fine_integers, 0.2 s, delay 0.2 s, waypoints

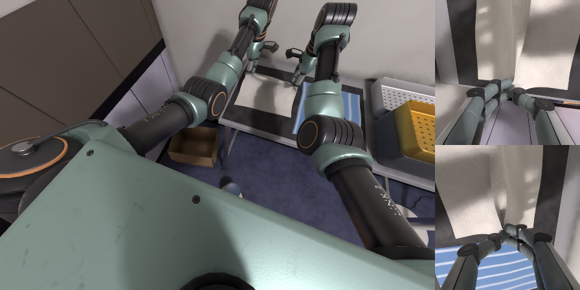R 716 -98 883, 19 0 -98, 98 1 19, 0, tips 0 -7 143, 12 3 144, -12 4 144. L 719 97 887, 17 0 -99, -99 -1 -17, 0, tips 0 6 145, 12 -1 146, -12 -2 146. Base. Camera 129 10 1313, 41 18 -89, 37 -93 -2
71554,-9757,88336,21137,21240,2024,0,0,-661,14285,1151,278,14415,-1152,420,14446,71851,9701,88664,-21383,21268,-1866,0,0,566,14495,1151,-63,14582,-1152,-155,14644,0,0,0

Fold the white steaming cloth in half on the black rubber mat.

72129,-9756,89168,21165,21325,1967,0,0,1416,13001,1151,-1297,13545,-1151,-1210,13551,72398,9663,89435,-21377,21279,-1880,68,0,-1996,12850,1151,1969,13384,-1151,1969,13433,6,5,1
